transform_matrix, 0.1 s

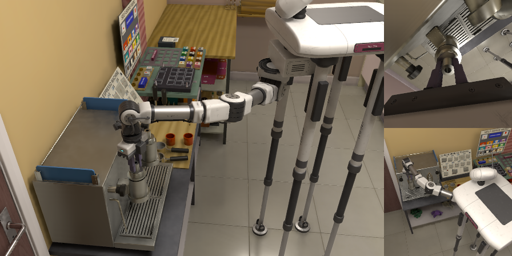R 835 317 327, 0 0 -100, -64 -77 0, 23. Base. Camera 782 1364 1211, -12 -81 -57, -99 15 0
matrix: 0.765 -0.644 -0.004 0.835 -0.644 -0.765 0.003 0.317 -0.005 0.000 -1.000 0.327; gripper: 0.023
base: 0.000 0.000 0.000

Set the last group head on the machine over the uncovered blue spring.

matrix: 0.365 -0.931 -0.005 0.835 -0.931 -0.365 -0.003 0.317 0.001 0.006 -1.000 0.323; gripper: 0.000
